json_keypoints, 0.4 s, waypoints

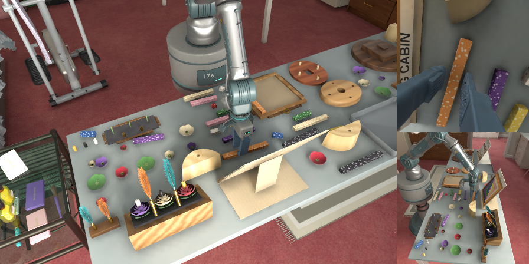R 647 -62 36, 1 1 -100, -100 -6 -1, 27. Base. Camera 1297 -355 860, -67 15 -73, 27 96 -5
{"arm": {"points": [646.3, -62.2, 155.8, 670.6, -60.2, 36.0, 623.3, -63.0, 35.7]}, "base": [0.0, 0.0, 0.000]}

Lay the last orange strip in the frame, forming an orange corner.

{"arm": {"points": [645.6, -62.5, 135.7, 670.2, -60.4, 15.9, 622.8, -63.3, 15.5]}}
